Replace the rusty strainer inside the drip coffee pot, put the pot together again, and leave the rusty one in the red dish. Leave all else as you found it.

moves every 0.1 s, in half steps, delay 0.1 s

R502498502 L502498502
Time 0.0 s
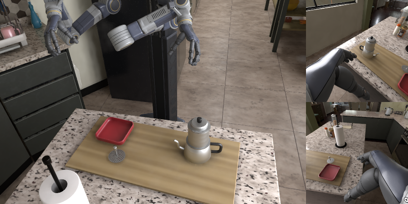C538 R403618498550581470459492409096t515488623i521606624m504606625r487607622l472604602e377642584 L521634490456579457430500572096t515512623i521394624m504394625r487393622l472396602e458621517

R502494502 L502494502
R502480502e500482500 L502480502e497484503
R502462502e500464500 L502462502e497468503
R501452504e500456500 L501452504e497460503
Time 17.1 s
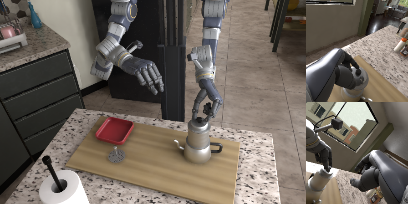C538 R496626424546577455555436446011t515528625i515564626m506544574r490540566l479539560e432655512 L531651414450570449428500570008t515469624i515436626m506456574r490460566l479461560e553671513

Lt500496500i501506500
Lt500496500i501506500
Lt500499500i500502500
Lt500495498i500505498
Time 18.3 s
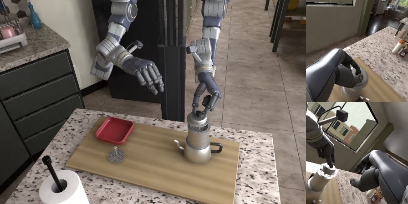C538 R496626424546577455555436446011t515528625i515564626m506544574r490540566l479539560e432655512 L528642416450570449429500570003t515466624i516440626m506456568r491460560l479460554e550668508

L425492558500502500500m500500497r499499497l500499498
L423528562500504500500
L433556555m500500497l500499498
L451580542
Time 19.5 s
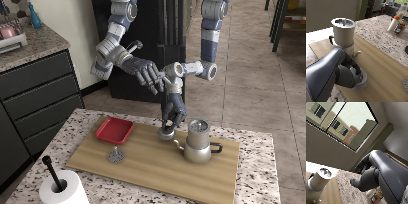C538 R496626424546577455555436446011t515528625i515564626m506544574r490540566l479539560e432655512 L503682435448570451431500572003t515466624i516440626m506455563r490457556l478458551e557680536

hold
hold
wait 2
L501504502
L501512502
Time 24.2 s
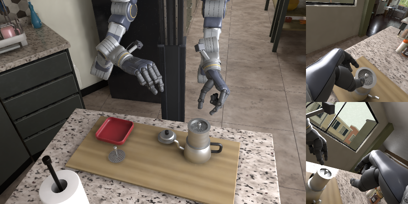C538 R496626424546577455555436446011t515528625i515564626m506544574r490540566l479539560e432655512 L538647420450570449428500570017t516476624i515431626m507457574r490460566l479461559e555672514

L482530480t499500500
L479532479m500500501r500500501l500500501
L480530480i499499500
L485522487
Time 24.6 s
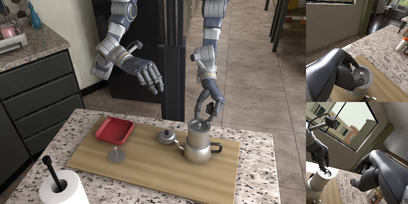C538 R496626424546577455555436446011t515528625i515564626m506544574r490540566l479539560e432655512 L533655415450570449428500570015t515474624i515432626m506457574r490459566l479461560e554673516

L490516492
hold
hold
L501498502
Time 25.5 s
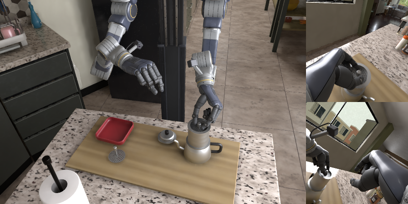C538 R496626424546577455555436446011t515528625i515564626m506544574r490540566l479539560e432655512 L531657413450570449428500570008t515470624i515437626m506457574r490459566l479461560e554673516

Lt500497500i501506500
Lt500497500i500506500
Lt500496500
Lt500498499i500504498
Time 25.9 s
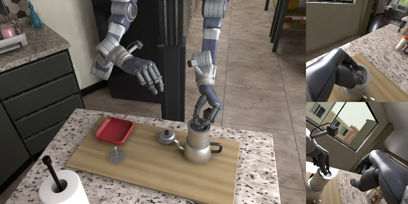C538 R496626424546577455555436446011t515528625i515564626m506544574r490540566l479539560e432655512 L531657413450570449428500570003t515468624i516443626m506457574r490459566l479461560e554673516

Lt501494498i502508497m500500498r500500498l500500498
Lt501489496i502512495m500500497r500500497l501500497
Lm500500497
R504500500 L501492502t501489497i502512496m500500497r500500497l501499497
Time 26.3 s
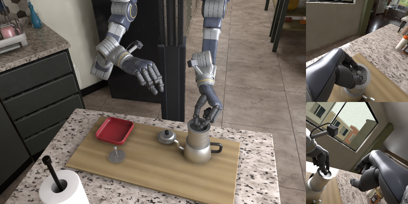C538 R496626424546577455555436446011t515528625i515564626m506544574r490540566l479539560e432655512 L531657413450570449428500570001t515467624i516445625m506457571r490459564l479461557e554673516

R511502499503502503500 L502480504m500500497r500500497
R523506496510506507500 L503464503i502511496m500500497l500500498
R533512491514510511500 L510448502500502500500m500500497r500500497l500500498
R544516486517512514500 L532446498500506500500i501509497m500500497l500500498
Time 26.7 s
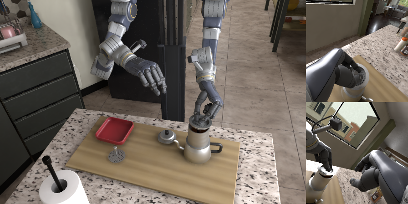C538 R500628423540582459555442440011t515528625i515564626m506544574r490540566l479539560e433652509 L532650413450570449429500570000t515462623i517451624m506456568r491460560l479460555e553671512

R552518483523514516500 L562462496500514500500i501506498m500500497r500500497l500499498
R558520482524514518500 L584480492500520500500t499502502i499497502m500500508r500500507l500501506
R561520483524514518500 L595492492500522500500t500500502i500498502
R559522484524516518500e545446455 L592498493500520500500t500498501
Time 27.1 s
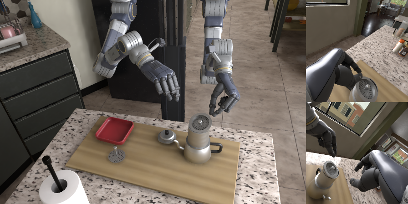C538 R512633419526592471555461426011t515528625i515564626m506544574r490540566l479539560e441642499 L548645412444570456438500579000t515463624i517448625m506457573r491460564l479461558e559668507

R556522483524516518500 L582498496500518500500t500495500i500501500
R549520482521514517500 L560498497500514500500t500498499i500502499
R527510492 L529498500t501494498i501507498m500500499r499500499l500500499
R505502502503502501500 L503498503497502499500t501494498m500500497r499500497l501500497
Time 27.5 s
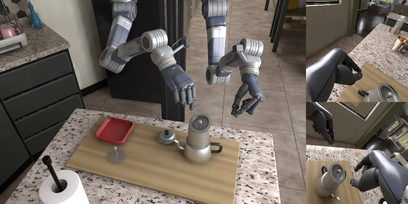C538 R522638416513598483551478417011t515528625i515564626m506544574r490540566l479539560e450633492 L561645411440570462447500585000t515461624i517449626m506456575r491460566l479461560e564667505

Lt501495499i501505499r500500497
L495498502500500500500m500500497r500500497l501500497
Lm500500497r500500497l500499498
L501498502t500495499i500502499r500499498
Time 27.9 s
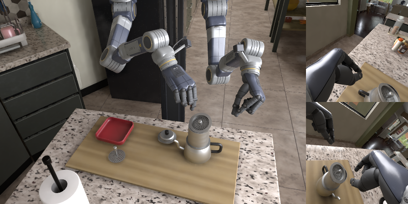C538 R521638416513598483550478416011t515528625i515564626m506544574r490540566l479539560e451633492 L561645411440570462447500585000t515461625i518450625m506456570r490460562l479461556e565667504

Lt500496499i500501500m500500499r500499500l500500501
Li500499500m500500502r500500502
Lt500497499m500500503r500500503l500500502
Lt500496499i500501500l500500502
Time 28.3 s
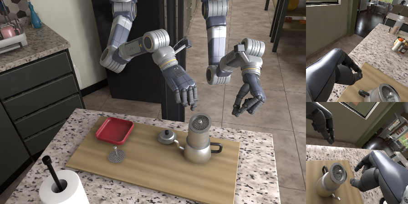C538 R521638416513598483550478416011t515528625i515564626m506544574r490540566l479539560e451633492 L561644411440570462447500585000t515461625i517450625m506456571r490459563l479461557e565667504

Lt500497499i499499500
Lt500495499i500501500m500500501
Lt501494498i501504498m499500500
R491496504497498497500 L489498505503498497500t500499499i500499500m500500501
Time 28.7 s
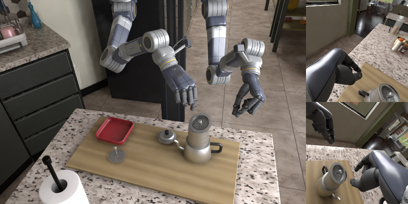C538 R521638416513598483550478416011t515528625i515564626m506544574r490540566l479539560e451633492 L561644411440570462447500585000t515460624i517448626m506456573r490459564l478461558e565667504

R482492508493496494500 L477494508506494493500t500509500i498490501r500501501l500500501
R468486512487492491500 L458490515510490489500t500515500i498484500m500500502
R456484514483490488500 L443488519515486484500t500514500i498485499m500500501r500500501
R446480516480488485500 L430486521518484481500i499491499r500500501
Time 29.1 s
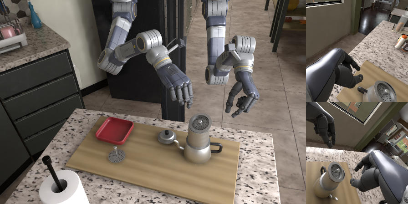C538 R516635417521595475553468422011t515528625i515564626m506544574r490540566l479539560e444639496 L554643413448577464441498581011t515472624i515435626m506456574r490460565l478461559e561665502

R442476518476486482500 L426486521519482478500
R440476518475484483500 L430488521517482479500
R442478518475484483500 L440488518514484483500
R449482514477486484500 L458492515512488488500
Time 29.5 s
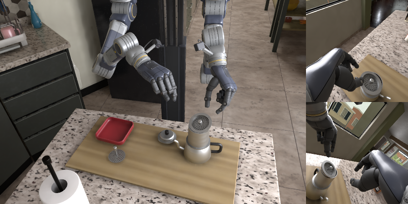C538 R503630420536585461556447436011t515528625i515564626m506544574r490540566l479539560e435649505 L539641417465588468430498572016t515475624i515431625m506456574r490460566l478461559e553659497

R457484513483488486500 L474494510509494491500
R469486510487490491500 L489498505505498496500
R481490506490494493500
R491496504
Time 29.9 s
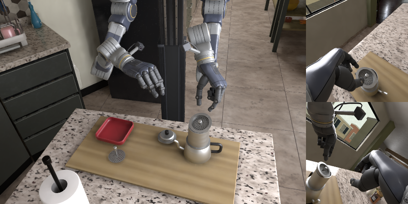C538 R496627421545577456555437446011t515528625i515564626m506544574r490540566l479539560e433653510 L536641418470591471428498569016t515475624i515431625m506456574r490460566l478461559e551657495

R500498504 L501498502
hold
hold
L497510499
L494520496
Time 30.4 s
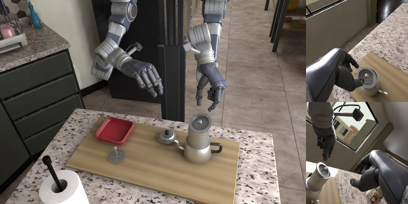C538 R496627422546577455555436446011t515528625i515564626m506544574r490540566l479539560e432654511 L536641418469591471428498570016t515475624i515431625m506456574r490460566l478461559e551657495

L492530493
L491536491499498498500
L489540490
L487538491500500500500
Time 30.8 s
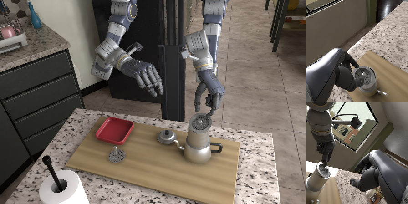C538 R496627422546577455555436446011t515528625i515564626m506544574r490540566l479539560e432654511 L534648416470591471428499569016t515475624i515431625m506456574r490460566l478461559e551660498

L490528493
L496520495
L499508498
hold
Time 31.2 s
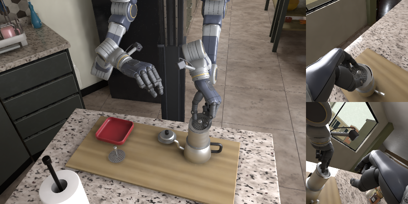C538 R496627422546577455555436446011t515528625i515564626m506544574r490540566l479539560e432654511 L532654414470591471428498569016t515475624i515431625m506456574r490460566l478461559e551662500

hold
Lt500496500i500503500
hold
Lt500496500i500504500
Lt500497500i500504500
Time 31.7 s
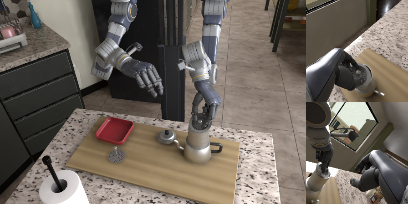C538 R496627422546577455555436446011t515528625i515564626m506544574r490540566l479539560e432654511 L532654414470591471428498569011t515471624i515434625m506456574r490460566l478461559e551662500

Lt500497500i500504500
Lt500497500i500504500
L499500503t500497500i500504500
Lt500497500i500504500
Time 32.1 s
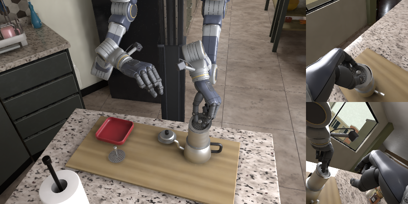C538 R496627422546577455555436446011t515528625i515564626m506544574r490540566l479539560e432654511 L532654414470591471428498569005t515468624i515439625m506456574r490460566l478461559e551662500

Lt500497500i500504500
Lt500497500i501504500
Lt500496500i500499500
Lt501498499i501504498
Lt501494498i501509497m500500498r500500498l501500498
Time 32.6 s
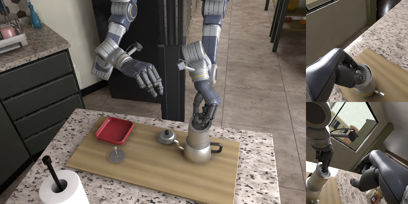C538 R496627422546577455555436446011t515528625i515564626m506544574r490540566l479539560e432654511 L531654414470591471428498569002t515466624i516441626m506456574r490460566l478461559e551662500

Lt501490497i502513496m500500497r500500497
L501492502t501490497m500500497l501500497
L502482504498500501500m500500497r500500497
L502476504494500505500t501489497m500500497r500500497l501500498
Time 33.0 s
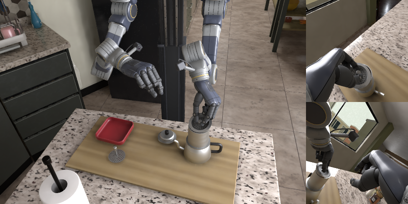C538 R496627422546577455555436446011t515528625i515564626m506544574r490540566l479539560e432654511 L531654414470591471428498569001t515465624i516443625m506456571r490460563l479461557e551661499

L502478504489500509500m500500497r500500497l500500498
L504482505486500513500m500500497r500500497l500500498
L504486505484500514500
L502488505484500514500m500500497r500499497l500499498
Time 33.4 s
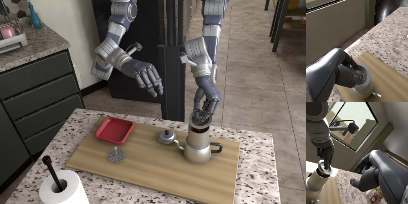C538 R496627422546577455555436446011t515528625i515564626m506544574r490540566l479539560e432654511 L532649414464586464428499569001t515465624i516443625m506456568r491460560l479461554e551664502

L502488505484500514500
L502488504482500515500m500500497l500499498
L502488504482500515500r499499499
L504490505486500513500
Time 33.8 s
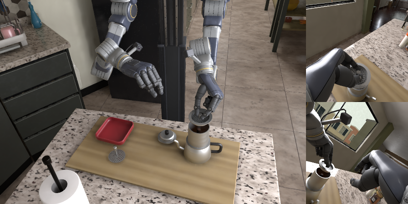C538 R496627422546577455555436446011t515528625i515564626m506544574r490540566l479539560e432654511 L531646414455576453428500570001t515465624i516443625m507456564r491459557l479459552e553668507

L503492503491500509500m500499499r499499499l500499499
L501496502494500505500
hold
Lr500498499
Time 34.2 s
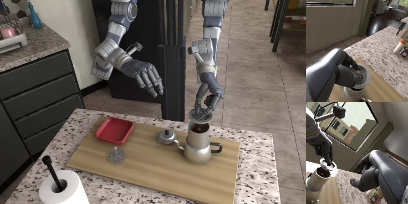C538 R496627422546577455555436446011t515528625i515564626m506544574r490540566l479539560e432654511 L532645414451570448428500570001t515465624i516443625m507455563r490458556l478458551e554669509

hold
L502498504
R505500502 L508498503500502500500
R511502499503502503500 L518498501500504500500
R523508496510506507500e501482482 L536498497500508500500
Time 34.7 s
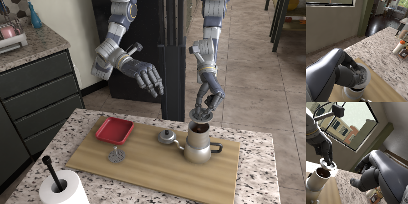C538 R497627421545578456555437445011t515528625i515564626m506544574r490540566l479539560e433654510 L533645414450570449429500571001t515465624i516443625m507455563r490457556l478458551e554669509

R536512492514508511500 L557498494500512500500
R546514490517512514500 L576498494500518500500
R554516489523514516500 L589496493500522500500
R558518487524516518500 L591496492500520500500
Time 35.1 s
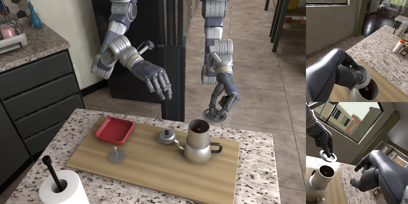C538 R506631419534587464556451433011t515528625i515564626m506544574r490540566l479539560e436647503 L548645412444570456439500579001t515465624i516443625m507455563r490457556l478458551e561669508

R558520487524516518500 L580496492501518502500
R556520488524516518500 L561496494500514500500
R556520488524514518500 L541498499500510500500
R555522486524514518500 L522498501500506500500
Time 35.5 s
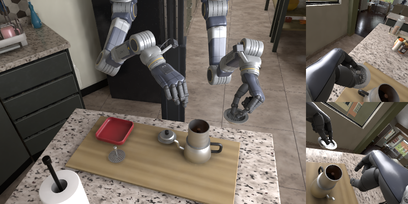C538 R518636416517596478552472419011t515528625i515564626m506544574r490540566l479539560e447636494 L562645411439570463448500585001t515465624i516443625m507455563r490457556l478458551e567667504

R555522486523516516500
R550526488520514515500 L501498502
R542534492517512514500
R531538495513508509500
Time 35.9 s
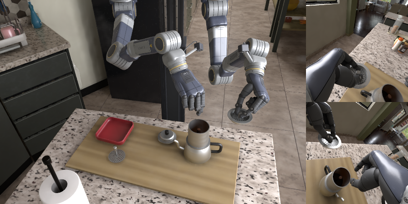C538 R529643413504600493545492411011t515528625i515564626m506544574r490540566l479539560e462626489 L564645411439570464449500586001t515465624i516443625m507455563r490457556l478458551e567666504

R514532498507504506500
R503522501 Lt502489497i501510497
hold
hold
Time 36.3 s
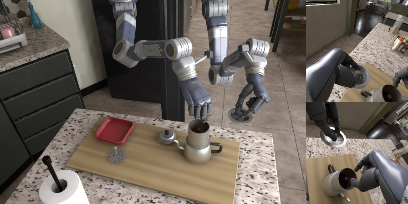C538 R531648413501600497544496410011t515528625i515564626m506544574r490540566l479539560e466626489 L564645411439570464449500586001t515465624i516442626m507455563r490457556l478458551e567666504

hold
hold
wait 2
R495498502
R493498503 L496498502
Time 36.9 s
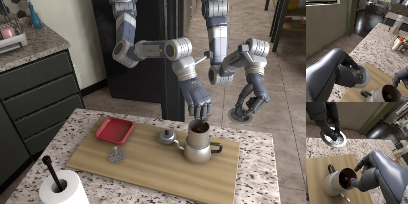C538 R531648413502600497544496410011t515528625i515564626m506544574r490540566l479539560e466626489 L564645411439570464449500586001t515464624i516442626m507455563r490457556l478458551e567666504

hold
hold
hold
R500508504e497498499
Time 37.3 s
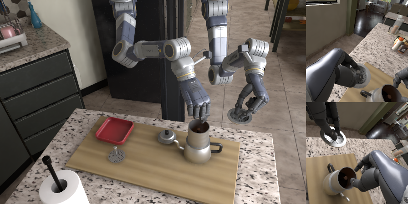C538 R530648413502600497544496410011t515528625i515564626m506544574r490540566l479539560e465626489 L563645410439570464449500586001t515464624i516442626m507455563r490457556l478458551e567666504

R498522505
R498534505 L497498503
R497540503
R497542503
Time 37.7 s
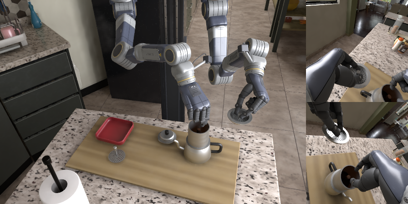C538 R530655413502600497544496410011t515528625i515564626m506544574r490540566l479539560e464629490 L563645411439570464449500586001t515464624i516442626m507455563r490457556l478458551e567666504

R499540503
R499532503
R499522503
R497512503
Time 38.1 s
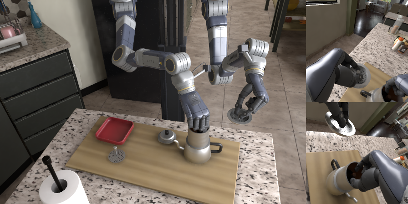C538 R531662413502600496544496410009t515530625i515563625m506544574r490540566l479539560e464633492 L563645411439570464449500586001t515464624i516442626m507455563r490457556l478458551e567666504

Ri499502500
Rt500497500i499503500
Rt500504500i500497500
Rt500504500
Rt500504500i500496500
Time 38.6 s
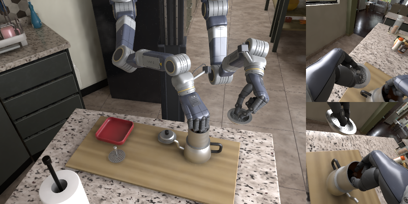C538 R531663413502600497544496410005t515533624i515562625m506544574r490540566l479539560e464634492 L563645411439570464449500586001t515464624i516442626m507455563r490457556l478458551e567666504

Rt500504500i501495500
Rt500499500i500498500
Rt501504499i501496499m500500499l500500499
Rt501509497i501492497m500500497r500500497l501500497
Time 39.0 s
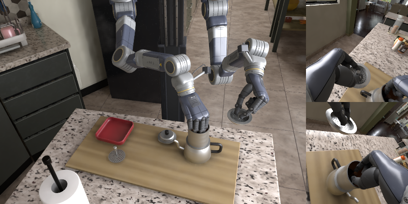C538 R530663413502600497544496410003t515534625i516560626m506544574r490540566l478539560e464634492 L563645411439570464449500586001t515464624i516442626m507455563r490457556l478458551e567666504

Rt501513496i502490496
R499496503m500500497r500500497l501501497
R499484503i502490497m500500497r500500497l501500497
R499468503m500500497r500500497l500500498
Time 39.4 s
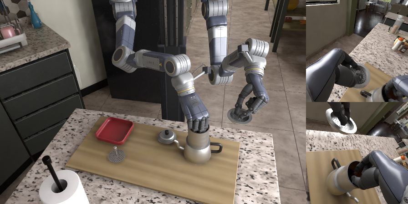C538 R530663413502600497544496410001t515535624i516559625m506544571r490540563l479539557e464633492 L563645410439570464449500586001t515464624i516442626m507455563r490457556l478458551e567666504

R497450503m500500497r500500497l500500498
R497438503
R497432503m500500497r500501497l500501498
R495432504
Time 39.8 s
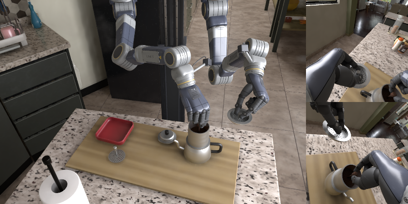C538 R530652413502600496544496410001t515536624i517559625m507544568r490540560l479540554e465627490 L563645411439570464449500586001t515464624i516442626m507455563r490457556l478458551e567666504

R483432510500502500500t502511496m500500497l500501498e491466491
R464436517500506500500m500500497r500501499e473474493
R432460529500508500500
R410488539502510499500
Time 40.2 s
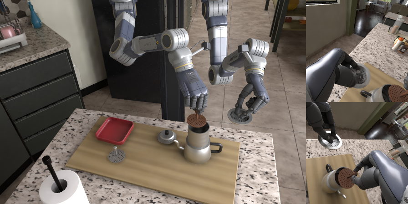C538 R525638415501600496541496409001t515536624i517559626m507544564r490541557l478541552e458623488 L564645410439570464449499586001t515464624i516442626m507455563r490457556l478458551e567666504

R401508543502512499500t503511497i501489496m500501499r499501499l500501499
R402518545500512500500
R404528544501512502500
R406536540503512501500r500502499e432548540
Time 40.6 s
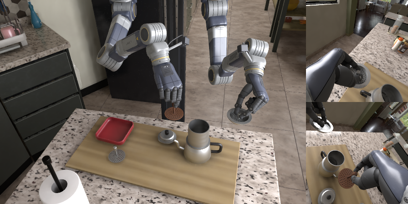C538 R504640424502600496533496406001t516536624i516558625m507545563r490542556l478542551e443635494 L563645411439570464449500586001t515464624i516442626m507455563r490457556l478458551e567666504

R408542540502510499500e435548545
R409544541500510500500e443552553
R411544541501510502500e451552557
R410544539501510502500e457548559
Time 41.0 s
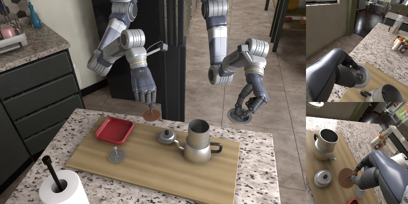C538 R484649432501600496525496403001t516535624i516558625m507545563r490543556l478542551e429646506 L563645411439570464449500586001t515464624i516442626m507455563r490457556l478458551e567666504

R413544540502512499500e461548564
R413542540500512500500e467546568
R412542538501510502500
R414544537501510502500
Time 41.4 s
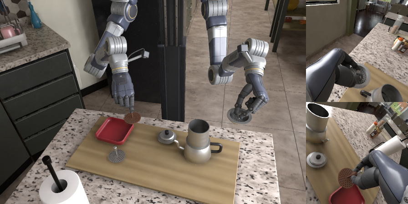C538 R464659441501600496517496402001t516535624i516558625m507545563r490543556l478542551e422657521 L563645411439570464449500586001t515464624i516442626m507455563r490457556l478458551e567666504

R427548533500508500500
R444550526500506500500
R466542518
R486532508503502501500
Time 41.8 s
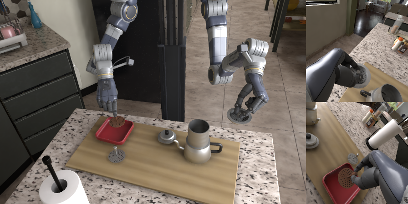C538 R450670447501600496511496401001t516535624i516558625m507545563r490543556l478542551e422665535 L563644411439570464449500586001t515464624i516442626m507455563r490457556l478458551e567666504

R497518503
hold
R501498502
hold
